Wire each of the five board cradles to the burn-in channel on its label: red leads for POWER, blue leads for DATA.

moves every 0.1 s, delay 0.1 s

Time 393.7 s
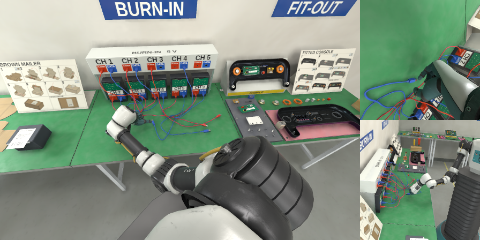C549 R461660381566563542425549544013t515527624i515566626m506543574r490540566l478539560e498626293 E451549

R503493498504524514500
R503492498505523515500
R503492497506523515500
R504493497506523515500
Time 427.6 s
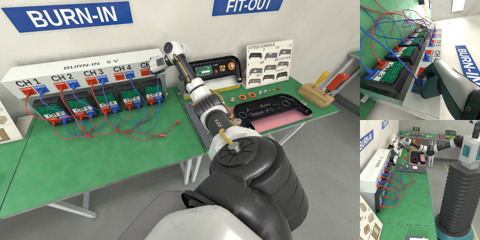C549 R472615434474571565406497465005t519533624i516562625m506545562r490543556l478542551e533595340 E451549

R504492486t500497500i500502500
R508486476500502500500
R512483467500504500500t498498500i499500500m500499505r500500503l500498504
R516487459500510499500t497498500i499501500m500498507r500499504l500499503
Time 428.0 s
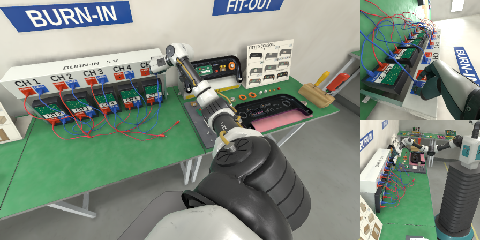C549 R475611426475571566405497468009t518530624i516564626m506545564r490543557l478541552e545598337 E451549

R517493455500515499500m500499507r500498507l500498505
R517503453500519499500r500499504l500500503
R516513452500522500500m500501504r500501503l500500503
R515524455500523500500t499500501m500500502r500500502
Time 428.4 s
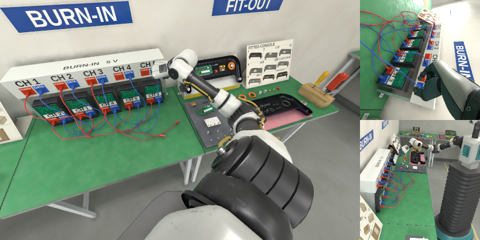C549 R482612409493571570400499492011t516529624i515565626m506544571r490541563l478540557e568596329 E451549

R514531461500524500500m500500502r500499503l500500502
R514536467500525500500t499500500m500500502
R513539471501526499500l501499502
R513541474501526499500
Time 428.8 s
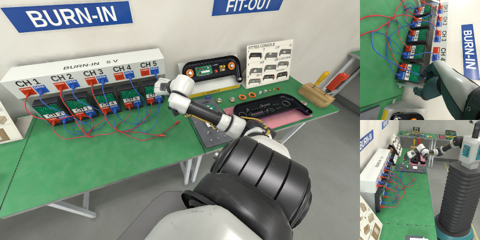C549 R489626395516571569403498524011t515529624i515565626m507544574r490540566l478540559e568612315 E451549

R512544475500526499500
R512547478500525498500
R510550481500525498500
R508551486501522498500
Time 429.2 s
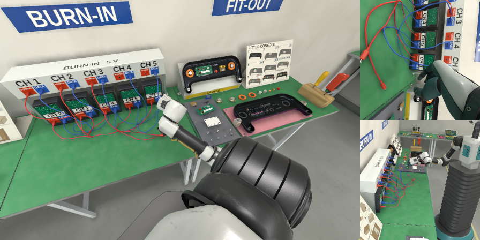C549 R495644387539570559417499556011t515529624i515565626m507544574r490540566l479539560e552631294 E451549

R505548491501518498500
R502541497501512499500
R500532501
R500519502500501500500
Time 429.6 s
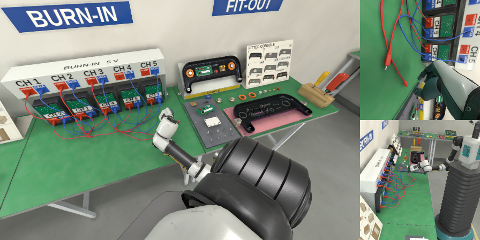C549 R497661384550569552428500570011t515529624i515565626m507544574r490540566l479539560e544635286 E451549

R500507501
hold
hold
hold
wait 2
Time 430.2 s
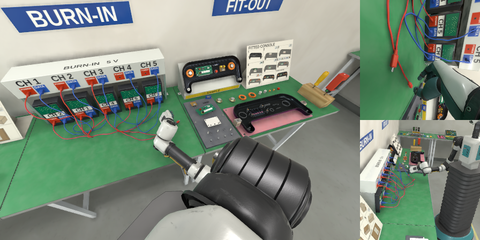C549 R497664385550569552428500570011t515529624i515565626m507544574r490540566l479539560e543635286 E451549

R500499501
hold
hold
R499498499
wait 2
R501501501
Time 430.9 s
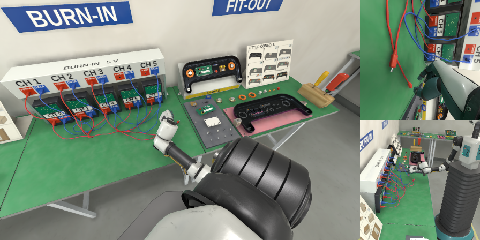C549 R497664385550569552428500570011t515529624i515565626m507544574r490540566l479539560e543635286 E451549

R504505504
R507509506
R509512507
R508513507
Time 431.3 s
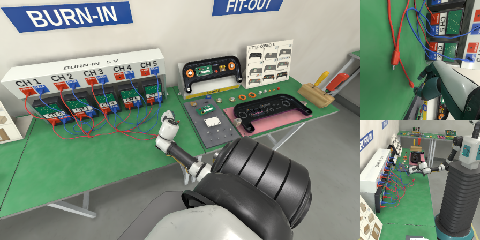C549 R499667387550570552428500570011t515529624i515565626m507544574r490540566l479539560e545634287 E451549

R506513506t500501500i500498500
R504510504t500505500i500495500
R502507502i500494500
Rt500504500i500494500
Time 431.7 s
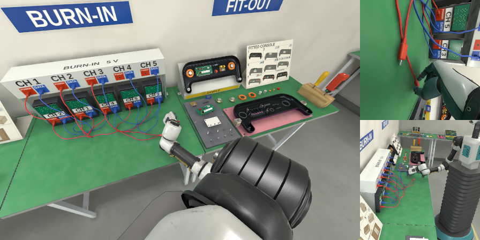C549 R502672390550569552428500570005t515532624i515561626m507544574r490540566l479539560e546634288 E451549

Rt500504500i501494500
R500500499t500504500i501493500
Rt500501500i501496499
Rt501506498i502491497m500500499r500500499l500500499
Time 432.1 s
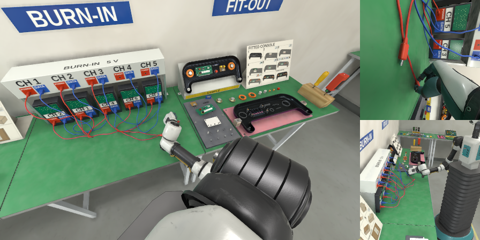C549 R501672390550569552428500569002t515534625i516558627m507544574r490540566l479539560e546634289 E451549

Rt502513495i503485494m500500497r500500497l500500497
Rt502517494i504480492l501500497
Ri503481492m500500497r500500497
Ri502480492m500500497r500500497l501501498
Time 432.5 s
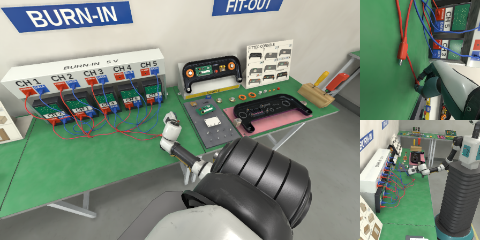C549 R501671390550569552428499569000t515536624i518558626m507544571r490540563l479539557e546634289 E451549

Rm500500497l500500498
Rm500500497r500500497l500500498
Rm500500497l500500498
R501496497m500500497r500500497l500501498
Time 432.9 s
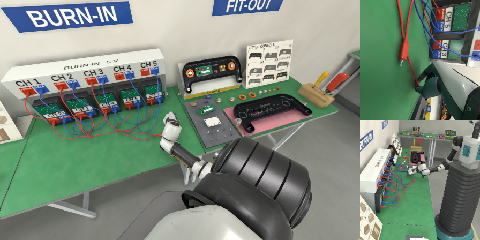C549 R501672390550569552428499569000t515536624i516557626m507544567r491540560l479540554e546634289 E451549

R501487495
R501473494500498500500t502514496i503484494m500500497r499501498l500501498
R500459493500494500500t502508497i502489496
R497450494500489500500t502507498i501491497m500501498r500501499
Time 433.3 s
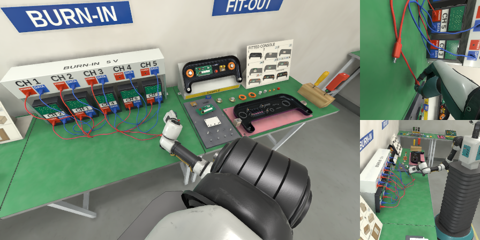C549 R502663388548570553426500567000t515535624i517557626m507544563r490541557l478541552e551633289 E451549

R493443498500484500500m500501500r500502499l500501499
R487443503500480499500t501508498
R482446508500477499500t501509497i501490497
R478453513500475500500t501511496i502489496
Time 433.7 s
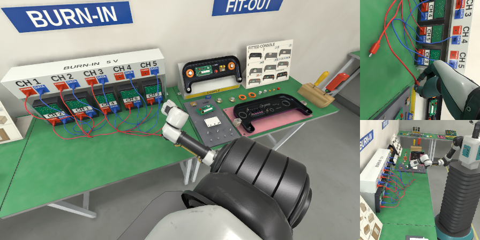C549 R497642389534569564411500546001t516535624i516557626m507545563r490542556l478542551e561625299 E451549

R474458516500474500500t501513496i502487495
R471461518500474500500t501514496i502485495
R470463519500475501500t501516495i502484494m500500499
R469462520499475501500t501517494i503482493
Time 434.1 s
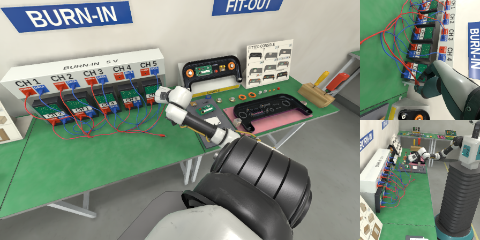C549 R485627396509569572401500513001t516535624i516557626m507545563r490542556l478542551e567612316 E451549

R468463519499475500500t502517494
R466464523500475500500
R465469529500477500500
R466478535500480501500
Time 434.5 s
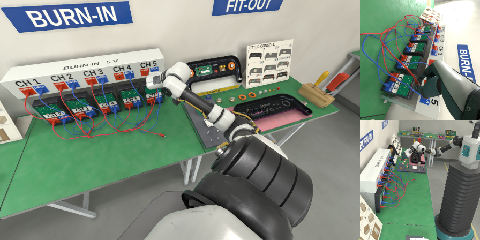C549 R472614406487569571402501480000t516535624i516557626m507545563r490542556l478542551e555606328 E451549

R469492539500486501500
R476503536500492500500
R483508527500497500500
R491506516
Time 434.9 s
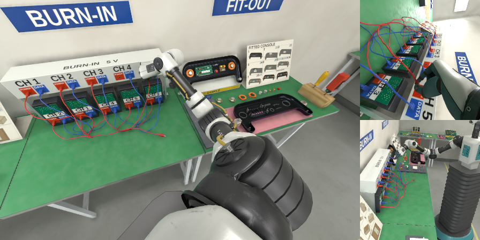C549 R462613420476570568406500467000t516536624i516557626m507545563r490542556l478542551e534604334 E451549

R497502506
Rt501512496i502487495
Rt501507498i502491497
hold
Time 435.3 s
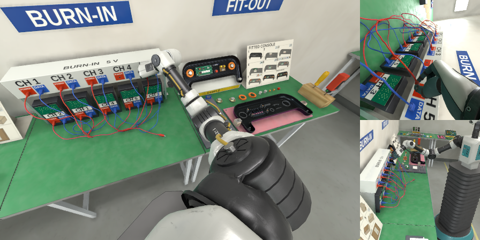C549 R461614422476570568405500467001t515535624i516557626m507545563r490542556l478542551e532604334 E451549

Rt501508498m500500501
Ri501491497
hold
R501498497
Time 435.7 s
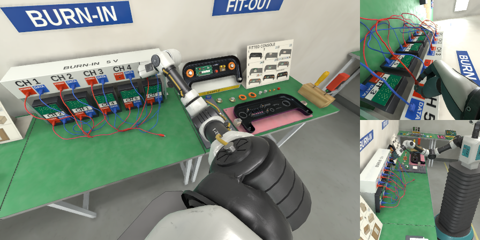C549 R461614422477570568405500467001t516535624i516557626m507545563r490542556l478542551e532604334 E451549

hold
hold
R500498499
hold
hold
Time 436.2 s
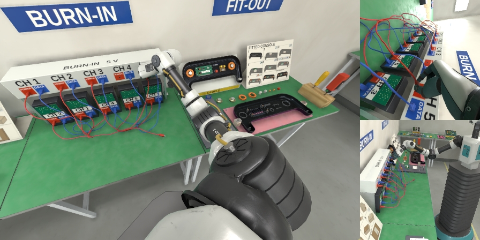C549 R461614422477570568405500467001t516535624i516557626m507545563r490542556l478542551e532604334 E451549

R500499502499498499500
R499499506497496499500
R498498507498496499500
R497497506
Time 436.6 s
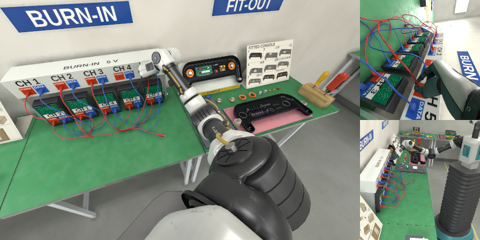C549 R460615424475571565407500464001t516535624i516557626m507545563r490542556l478542551e529601336 E451549

R498498505
R498497505500500500500
R499498505500499500500
R499497506500498500500
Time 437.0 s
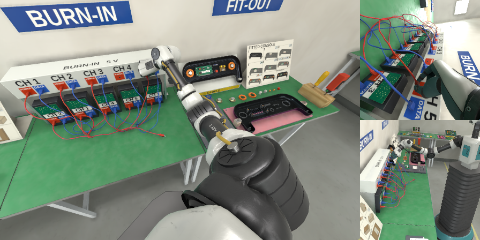C549 R460615427474572565407500463001t516535624i516557626m507545563r490542556l478542551e526599337 E451549

Rt500510497
Rt499511496i501489496
Rt499513496i502487496
Rt500514495i503485494m500500499
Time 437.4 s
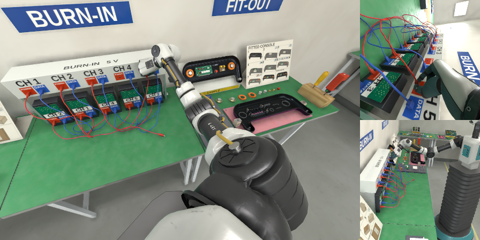C549 R459615428473572564408500461001t517535624i516557626m507545563r490542556l478542551e525598339 E451549

Rt500515495i503483494
Rt500517494i503482493
hold
R499498503500499500500t501524490i504475488
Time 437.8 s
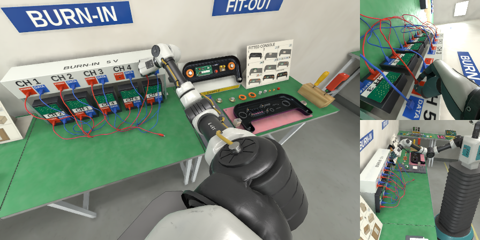C549 R459615428473572564408500461000t517536624i518557626m507545563r490542556l478542551e525598338 E451549

R499498505500497500500t501526489i503473487
R499497507
R499497509
R498498510501500500500
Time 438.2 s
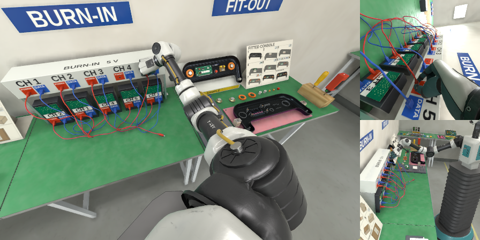C549 R459614429471572563409500459000t517536624i517557626m507545562r490542556l478542551e523595341 E451549

R498499511t500525489
R498499511t500525489i504472486
R498500510
hold
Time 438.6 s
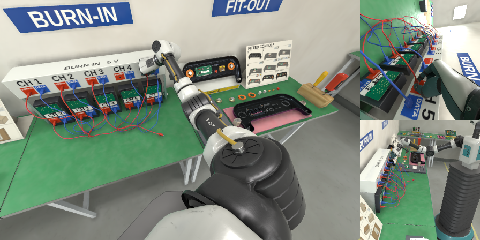C549 R459614431471573562409500458000t519537623i517557626m507545562r490542556l478542551e521594342 E451549

hold
hold
hold
hold
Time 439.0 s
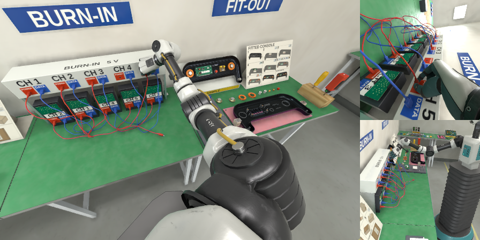C549 R459614431471573562409500458000t519538623i517558626m507545562r490542556l478542551e521594342 E451549

R500498505t499518493i503478491
R500498503t500506498i501492498
R500498501t500499500i501501500
R501497498t500497500i501503500
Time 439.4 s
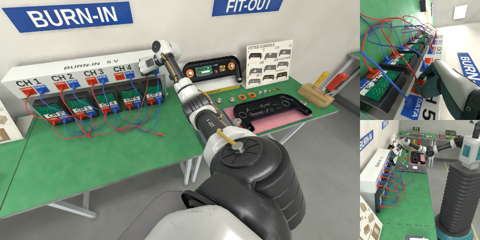C549 R459614430471572563409500458001t520537623i517560627m507545562r490542556l478542551e522594341 E451549

R502495493t499495500i500504499
R504492487t497492501i499506499m500499505r500500503l501498502
R507487477501502500500t497495501i499505499m500499504r500499504l500499503
R509485469500506500500i499502500m500500506r500498507l500498506
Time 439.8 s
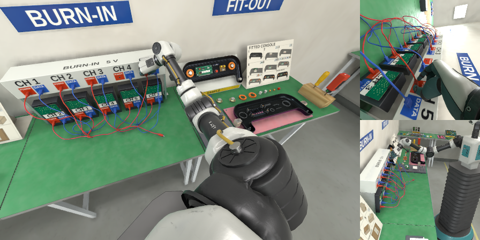C549 R461612425472572564409500460010t517530624i516566625m507544566r490542559l478541553e528598338 E451549

R509488462500514500500t498499500m500500503l500499503
R508493461500522500500m500498505r500501503
R506498461500526500500m499499504r500500502l500500502
R504501463501528500500r500500502
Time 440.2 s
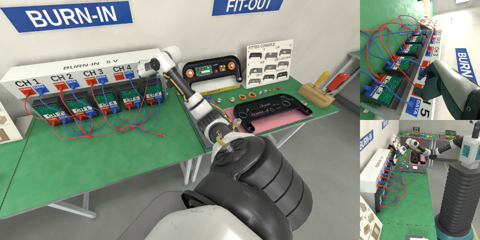C549 R464609411489572569401501484010t515529624i516566626m507543572r490541564l478540557e537609330 E451549

R503506466501529500500m500500502
R503510469500529500500m500501502l501500502
R503513472500529499500r500499501
R503515474500529499500
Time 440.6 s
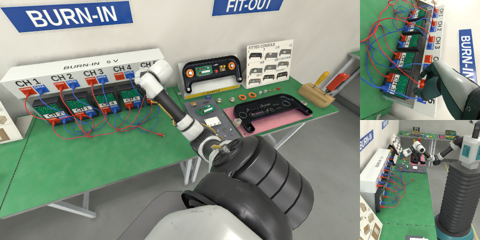C549 R467613399516571568403500523011t515529624i516566626m506544574r490541566l479539559e526622316 E451549

R502517476500529499500
R502519477500529499500
R501520478500529499500
R500521479500529498500
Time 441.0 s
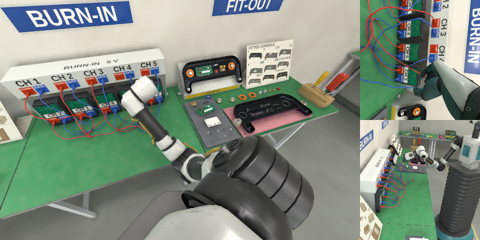C549 R470621390541571557419500558011t515529624i516566626m506544574r490540566l479539560e511628300 E451549

R500521481500529498500
R500522482501529498500
R501523484501529499500
R501523484501528499500
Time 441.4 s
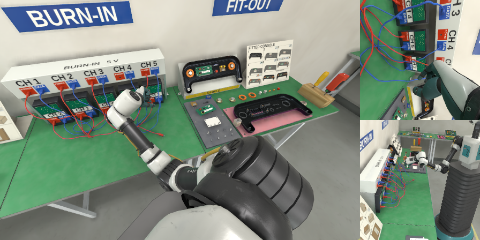C549 R471630383561570537448501585011t515529624i516566626m506544574r490540566l479539560e501628292 E451549

R501524485501529500500
R501525486501528500500
R501527487500528500500
R501529488500528500500
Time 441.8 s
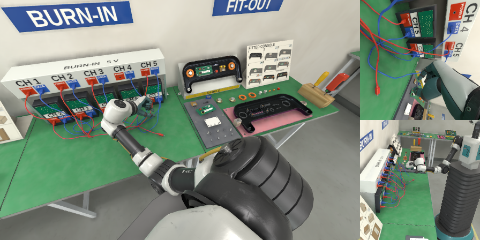C549 R472641377571570511484501599011t515529624i516566626m506544574r490540566l479539560e495625292 E451549

R501531489500529500500
R501533490500528499500
R501532492500525499500
R501531493501521500500
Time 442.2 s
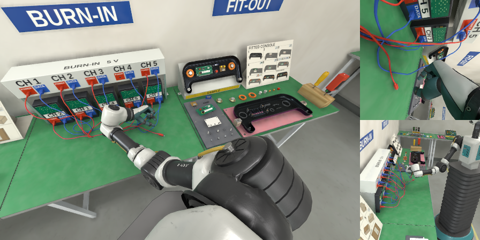C549 R472654372571569485521500598011t515529624i516566626m506544574r490540566l479539560e488618299 E451549

R501527495501514501500
R500522497
R500513498
hold
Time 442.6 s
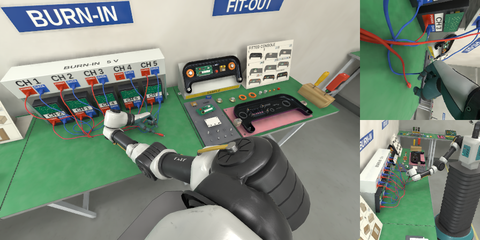C549 R472663371568569476533500594011t515529624i516566626m506544574r490540566l479539560e486615302 E451549

hold
hold
R504502497500498500500
R508506495500496499500
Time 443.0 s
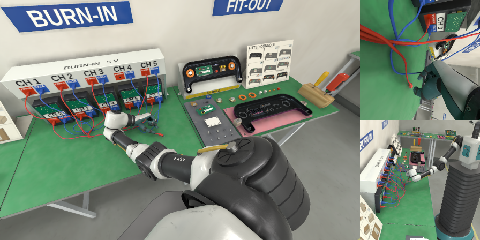C549 R472664371568570477532500595011t515529624i516566626m506544574r490540566l479539560e486615301 E451549

R511510493500494499500
R512511493500494500500
R511511494500495500500
R509510496t500504500i500494500
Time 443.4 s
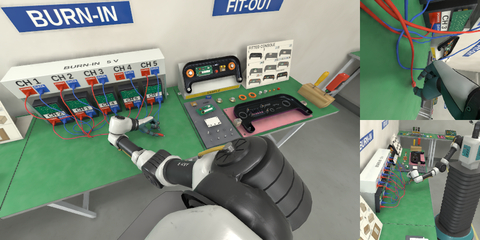C549 R477669369570569482525500597011t515529624i516566626m506544574r490540566l479539560e492621297 E451549

R505508497
R503506498t499504500i500493499
Rt500504500i501493499
R501500499
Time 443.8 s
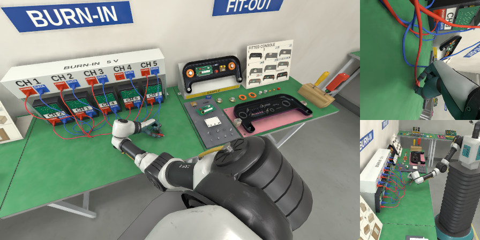C549 R478672368570569482524500597003t515533624i516558625m506544574r490540566l479539560e493622296 E451549

Ri500498499
Rt501509497i502491497m500500498r500501498l500500499
Rt502516495i503484495m500500497r500500497l500500497
Rt502517494i503483494m500500497r500500497
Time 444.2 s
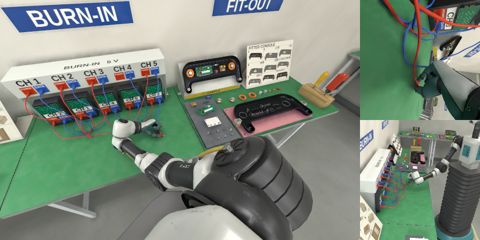C549 R478672368570569482524500597001t515535624i517557626m506544573r490540565l479539558e493622296 E451549

Rm500500497r500500497l501500497
Rt501517494i502482493m500500497r500500497
R498495498m500500497r500500497l501501498
R496488497t502514495i503485494m500500497r500500497l500500498
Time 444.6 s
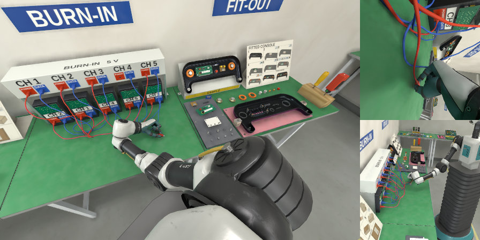C549 R478672368570569482524500597000t515535624i516557626m506544569r490540561l479540555e493622296 E451549

R492479496500498500500t502513496i503486495m500500497l500500498
R488471496500494500500t501508498i501492497m500500497r500501497l500500498
R484466497500488500500m500500497l500501498
R482464498500481500500
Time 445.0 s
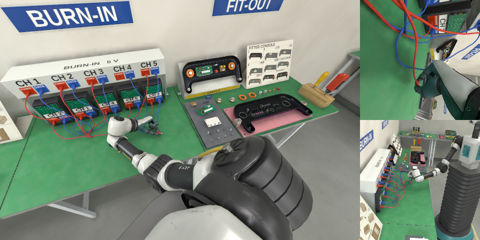C549 R474662368571569488517500599001t515534624i516557626m506544565r491541558l479540552e492623293 E451549

R481464499500476500500r499501499l500501499
R482466501500474500500t501510497i502490497r499502499
R483469503500474500500
R483471504500474500500t501509497i502491497
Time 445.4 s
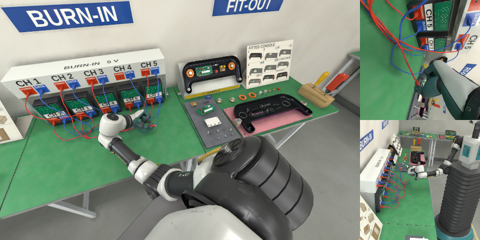C549 R467649369571569512483501599001t515535624i516557626m506544564r490542556l478541551e493626286 E451549

R483472505501474500500t501508498i501491497
R484473506501473500500
R484475508500473500500t501510497i501490496m500501499
R484476509500473500500t502512496i502488496
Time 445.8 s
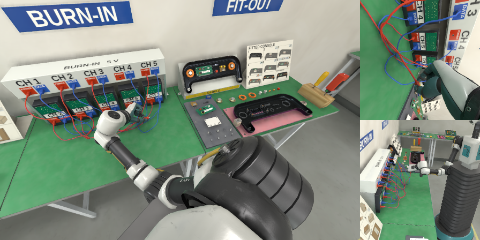C549 R460639373562569537449500586001t515534624i516557626m506545564r490543556l478541551e494628281 E451549

R484477510500473500500t501514495i502487495
R485478511500473500500t502516495i503485494
R485478513500473500500t502516494i503483493
R485479513500474500500t502517494i503482493
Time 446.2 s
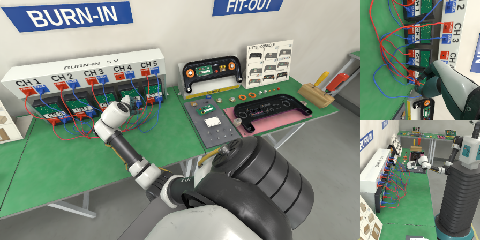C549 R453631379545570556421501562001t515535624i517556626m506545563r490543556l478541551e496628283 E451549

R485480514500473500500
R485481516500473500500r500501499
R485481518501473501500
R485482519500474501500
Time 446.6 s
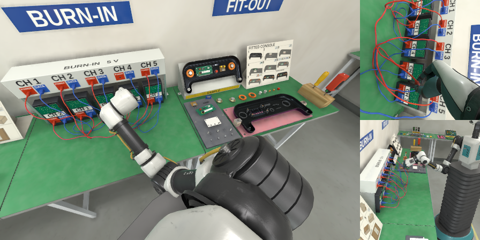C549 R445624386522569569404501530001t515535624i517556626m506545563r490543556l478541551e499627293 E451549

R484484520500474501500
R483484522500473500500
R483486524499473500500
R483487527499474500500
